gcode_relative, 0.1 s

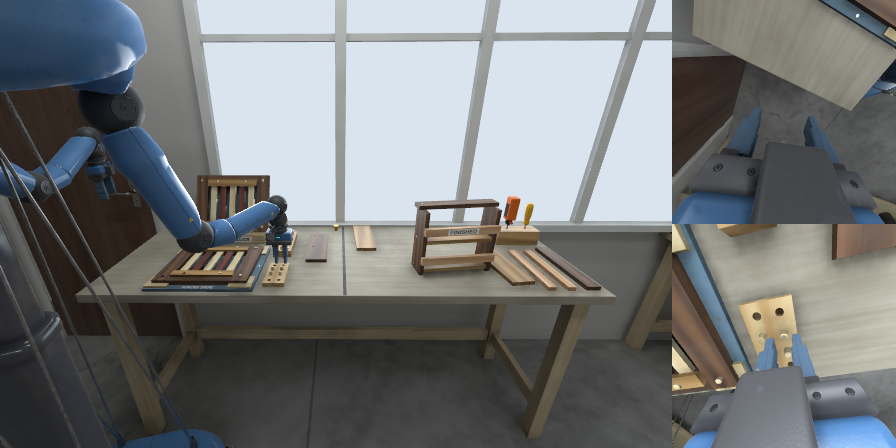R 373 -545 65, 0 0 -100, -23 -97 0, 23. L 671 113 291, 6 -1 -100, -100 -1 -6, 63. Base. Camera -696 -516 648, 90 -21 -38, -23 -97 0

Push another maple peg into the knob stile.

T1 G91 G1 X-0.4 Y-0.3 Z-7.1
